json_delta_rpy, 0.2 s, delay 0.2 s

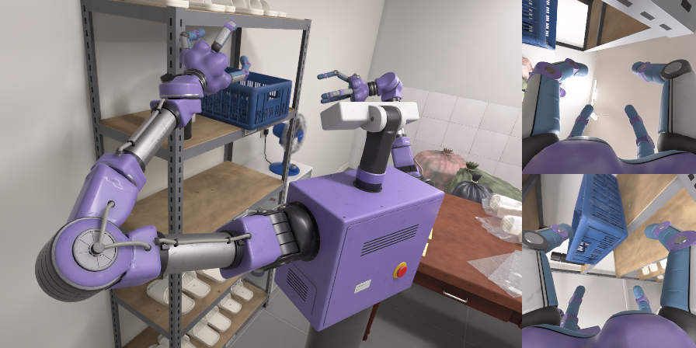R 654 -410 1451, 56 76 -33, -45 -5 -89, 166, tips 0 -93 179, 93 0 179, 0 93 179, -93 0 179. L 444 191 1661, 65 -68 33, 54 73 42, 110, tips 0 67 179, 63 0 179, 0 -62 179, -63 0 179. Camera -463 641 1764, 75 -51 -42, -52 -85 10

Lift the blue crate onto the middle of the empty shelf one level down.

{"right": {"position": {"x": 18.7, "y": 16.2, "z": -6.7}, "rotation": {"roll": 6.4, "pitch": 2.0, "yaw": 2.4}}, "left": {"position": {"x": 3.1, "y": -3.7, "z": -7.9}, "rotation": {"roll": -10.2, "pitch": 8.2, "yaw": -6.0}, "grip": 0.49, "thumb": {"thumb_x": 0.0, "thumb_y": -3.0, "thumb_z": 0.0}, "index": {"index_x": -2.8, "index_y": 0.0, "index_z": 0.0}, "middle": {"middle_x": 0.0, "middle_y": 2.8, "middle_z": 0.0}, "ring": {"ring_x": 2.8, "ring_y": 0.0, "ring_z": 0.1}}}
